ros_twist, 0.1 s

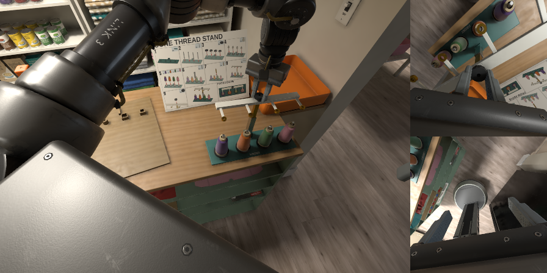R 362 -222 1269, 0 0 -100, 0 -100 0, 110. L 615 112 1096, 0 -1 -100, 12 99 -1, 27. Base. Head 29 54. Camera 114 36 1524, 51 29 -81, 49 -87 0

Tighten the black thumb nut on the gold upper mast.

right_twist: {linear: {x: 0.000, y: 0.000, z: 0.000}, angular: {x: 0.00, y: 0.00, z: 0.00}}
right_gripper: {position: 0.110}
left_twist: {linear: {x: 0.000, y: 0.000, z: 0.000}, angular: {x: 0.00, y: 0.00, z: 0.00}}
left_gripper: {position: 0.000}
cmd_vel: {linear: {x: 0.000, y: 0.000}, angular: {z: 0.00}}
head: {pan: 0.00, tilt: 0.00}
